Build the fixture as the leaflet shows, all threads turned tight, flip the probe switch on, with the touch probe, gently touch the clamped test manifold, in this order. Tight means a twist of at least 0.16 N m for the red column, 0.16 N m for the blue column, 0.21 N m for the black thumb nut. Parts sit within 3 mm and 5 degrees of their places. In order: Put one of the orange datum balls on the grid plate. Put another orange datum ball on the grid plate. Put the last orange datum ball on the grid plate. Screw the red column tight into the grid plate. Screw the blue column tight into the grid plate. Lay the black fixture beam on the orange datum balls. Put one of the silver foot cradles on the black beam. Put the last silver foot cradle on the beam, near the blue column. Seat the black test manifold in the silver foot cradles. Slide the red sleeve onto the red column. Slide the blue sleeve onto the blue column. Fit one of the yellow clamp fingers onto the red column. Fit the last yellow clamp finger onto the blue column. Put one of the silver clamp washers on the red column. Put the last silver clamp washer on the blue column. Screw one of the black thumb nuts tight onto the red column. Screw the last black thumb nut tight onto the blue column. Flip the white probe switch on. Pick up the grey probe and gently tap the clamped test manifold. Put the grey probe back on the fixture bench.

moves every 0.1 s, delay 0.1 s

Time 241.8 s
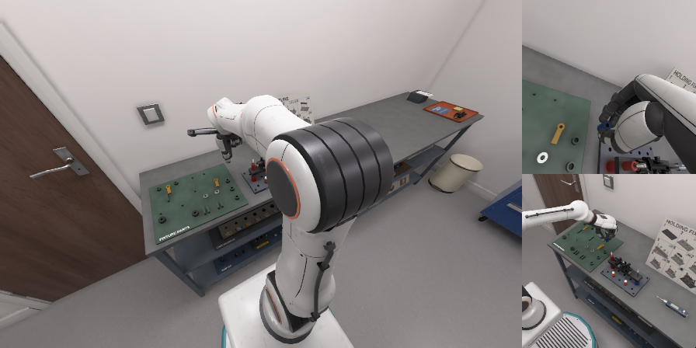C545 R466623406500600501484499599010t521549676i534580678m509581677r486561580l469559572e518532284 E472545

R552491514500510499500
R553491514500510498500
R552491514501510498500
R552491514501510498500
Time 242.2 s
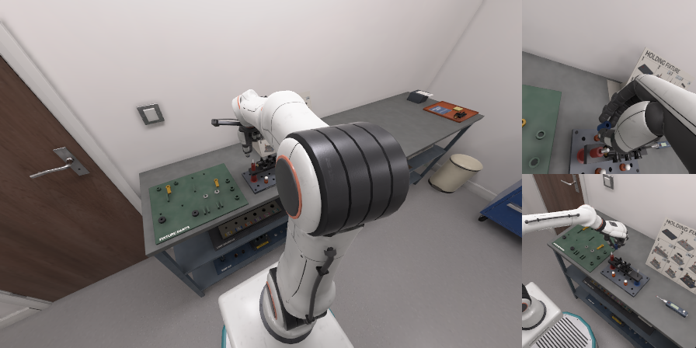C545 R489619413500600500499500600010t521549676i534580678m509581677r486561580l469559572e520532282 E472545

R552491514500510498500
R552491514500509498500
R552491514501510498500
R552491514501510498500
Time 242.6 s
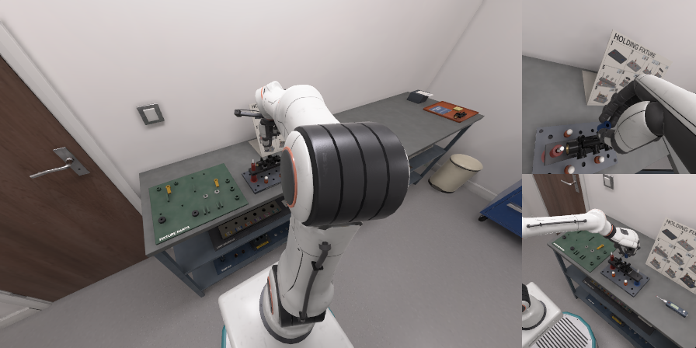C545 R514614420501600501515499599010t521549676i534580678m509581677r486561580l469559572e521532284 E472545

R548493513501509498500
R537500510501507499500
R524508506500505499500
R512507503
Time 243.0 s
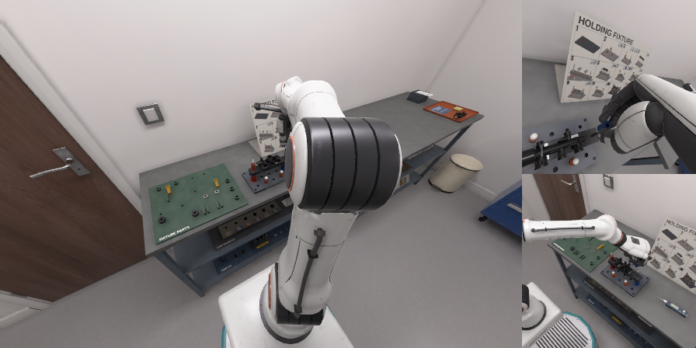C545 R529614424501600501525499597010t521549676i534580678m509581677r486561580l469559572e522532288 E472545

hold
Rt502512496i499494498m499495498l500501500
R499499499501500499500t502510497i499495498m499496498
hold
